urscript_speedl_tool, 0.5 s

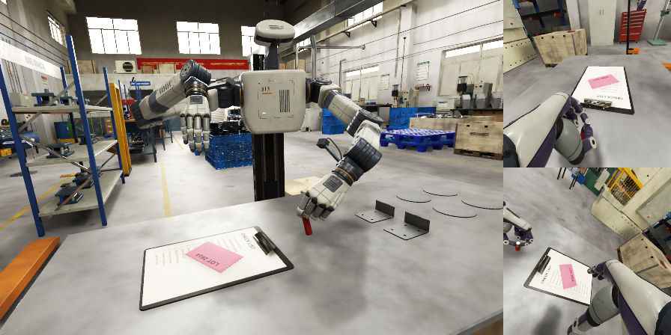R -134 92 708, 0 100 0, 13 0 -99, 96, tips 15 -12 123, 21 106 124, 4 106 125, -13 107 122, -28 104 102. L 123 287 637, -43 86 28, 62 6 78, 2, tips 18 -34 106, 19 -56 108, 6 -45 65, -10 -42 59, -22 -41 53. Base. Camera 349, -1 22 97, 100 5 0

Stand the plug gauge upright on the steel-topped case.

speedl(in_tool([0.000, 0.000, 0.000, 0.00, 0.00, 0.00]), a=5) # right
rq_move(0) # right
set_thumb([0.000, 0.000, 0.000]) # right
set_index([0.000, 0.000, 0.000]) # right
set_middle([0.000, 0.000, 0.000]) # right
set_ring([0.000, 0.000, 0.000]) # right
set_little([0.000, 0.000, 0.000]) # right
speedl(in_tool([0.002, 0.000, -0.002, 0.00, 0.40, -0.02]), a=5) # left
rq_move(255) # left
set_thumb([0.000, 0.000, 0.000]) # left
set_index([0.000, 0.000, 0.000]) # left
set_middle([0.000, 0.000, 0.000]) # left
set_ring([0.000, 0.000, 0.000]) # left
set_little([0.000, 0.000, 0.000]) # left
set_base([0.000, 0.000, 0.000])
